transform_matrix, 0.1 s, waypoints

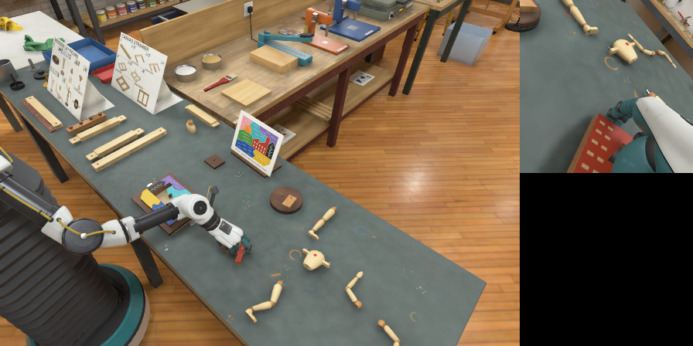R 376 -693 902, 0 -1 -100, 28 -96 1, 78, tips 15 2 125, 24 95 125, 7 95 125, -10 40 63, -21 39 57. Base. Camera -101 -1113 1887, 59 39 -71, 55 -83 0
matrix: 0.959 0.284 0.003 0.376 0.284 -0.959 -0.008 -0.693 0.001 0.009 -1.000 0.902; gripper: 0.078; thumb: 0.015 0.002 0.125; index: 0.024 0.095 0.125; middle: 0.007 0.095 0.125; ring: -0.010 0.040 0.063; little: -0.021 0.039 0.057
base: 0.000 0.000 0.000

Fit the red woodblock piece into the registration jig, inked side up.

matrix: 0.956 0.292 -0.004 0.377 0.292 -0.956 0.001 -0.693 -0.003 -0.002 -1.000 0.915; gripper: 0.063; thumb: 0.016 0.021 0.124; index: 0.023 0.085 0.126; middle: 0.006 0.084 0.125; ring: -0.010 0.040 0.059; little: -0.021 0.040 0.054
base: 0.000 -0.001 -0.001
